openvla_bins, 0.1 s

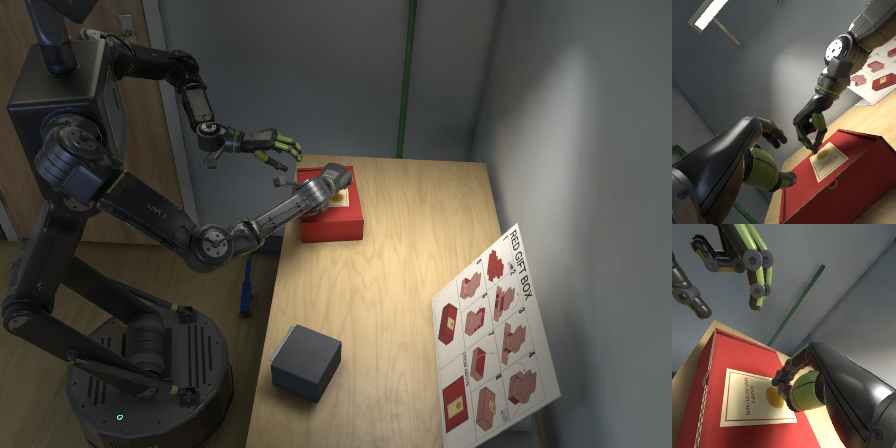R -4 -96 1606, 15 36 92, 34 -89 29, 0, tips 15 46 120, 24 47 124, 9 50 125, -10 41 60, -21 41 54. L -128 -163 1595, 72 54 44, -69 44 58, 46, tips 11 -23 126, 21 -84 125, 4 -85 125, -10 -40 66, -21 -39 60. Base. Camera 1888, 2 -74 -67

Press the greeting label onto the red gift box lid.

123 130 129 128 128 128 0 128 128 128 128 128 128 128 128 128 128 129 127 128 129 127 126 116 135 128 128 128 121 128 128 128 128 128 128 128 128 128 128 128 128 128 128 128 128 128 128
